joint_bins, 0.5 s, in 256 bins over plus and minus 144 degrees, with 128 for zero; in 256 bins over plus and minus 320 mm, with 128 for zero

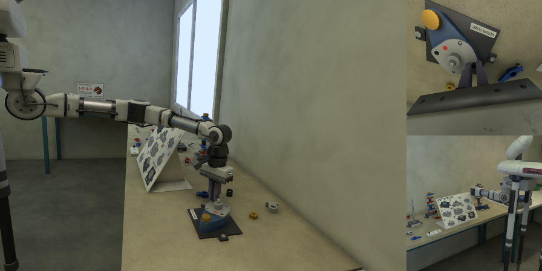R joints 0 86 93 66 -88 -85 96, 777 -347 64, 0 0 -100, -31 95 0, 11. Torso joints 665. Base. Camera 329 -983 456, 51 83 -22, 86 -50 7

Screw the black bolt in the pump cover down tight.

128 128 128 128 128 128 131 0 128 128 128 128
